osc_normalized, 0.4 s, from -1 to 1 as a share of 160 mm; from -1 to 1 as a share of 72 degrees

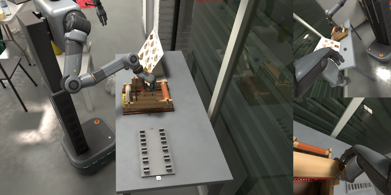R 316 -466 211, -1 -1 -100, 52 -85 0, 35, tips 16 21 124, 26 72 125, 6 73 124, -13 40 66. L 516 417 247, 8 -9 -99, 16 98 -8, 52, tips 17 -12 124, 27 -81 125, 6 -81 125, -13 -40 66. Base. Camera -321 -1236 1105, 45 56 -70, 78 -63 0

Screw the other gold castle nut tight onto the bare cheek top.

[-0.006, 0.002, -0.001, -0.001, -0.002, 0.649, 0.48, -0.001, 0.037, 0.000, 0.003, -0.036, 0.000, 0.000, -0.028, 0.001, 0.000, 0.000, 0.000, 0.000, 0.000, 0.000, 0.000, 0.000, 0.000, -0.08, 0.000, 0.000, 0.000, 0.000, 0.000, 0.000, 0.000, 0.000, 0.000, 0.000, 0.000, 0.000, 0.000, 0.000, 0.000]
